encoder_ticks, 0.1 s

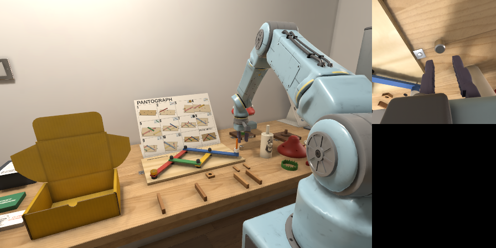R joints 114 55 7 85 -22 47 -19, -135 -560 58, 0 0 -100, -100 9 0, 29. Torso joints 512. Base. Camera 377 144 403, -30 -91 -29, -94 33 -5
3341,2679,2133,3013,1797,2580,1830,29,512,0,0,2048

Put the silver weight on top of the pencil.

3338,2695,2131,3000,1798,2575,1833,29,512,0,0,2048
